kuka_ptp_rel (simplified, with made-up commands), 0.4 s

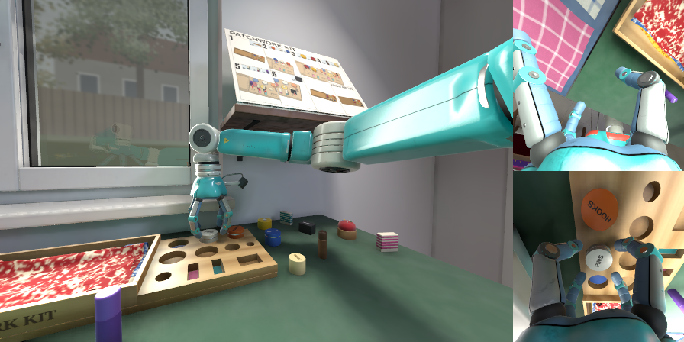R joints 78 42 -59 77 -100 97 108, 557 -205 834, 0 -1 -100, -51 86 -1, 62, tips 0 -38 123, 38 0 123, 0 38 123, -37 0 123. L joints 88 67 -58 108 -77 102 35, 441 251 968, 0 1 -100, 88 -47 0, 67, tips 0 40 124, 96 0 109, 0 -40 123, -96 0 109. Torso joints 328. Base. Head -36 2. Camera 152 -53 987, 81 -59 -4, -59 -81 0

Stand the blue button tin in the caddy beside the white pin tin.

R: PTP_REL {A1 -1.20, A2 4.37, A3 1.17, A4 4.86, A5 1.34, A6 0.96, A7 -0.06}
R: GRIP(62.4)
L: GRIP(66.2)
